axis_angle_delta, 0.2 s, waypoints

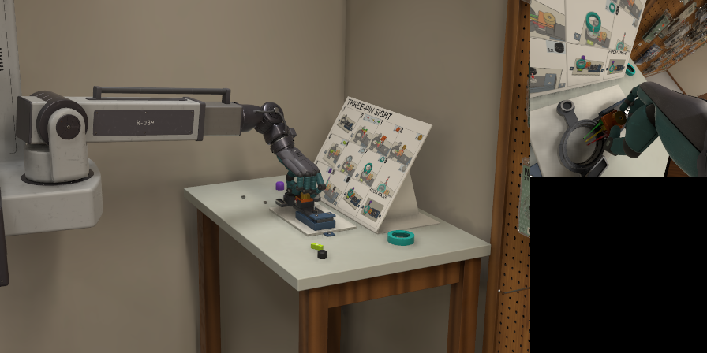R 674 66 59, 0 0 -100, 57 -82 0, 14, tips 17 24 104, 17 71 106, 6 36 87, -9 31 78, -18 32 70. Base. Camera -84 -1946 733, 30 91 -28, 95 -31 0

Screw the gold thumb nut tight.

position: 0.0 -0.1 0.0; rotation: 0.03 -0.01 1.00 15.1; gripper: 1.4; thumb: 0.0 0.0 0.0; index: 0.0 0.0 0.0; middle: 0.0 0.0 0.0; ring: -0.1 0.0 -0.1; little: 0.0 0.0 0.0
base: 0.0 0.0 0.0
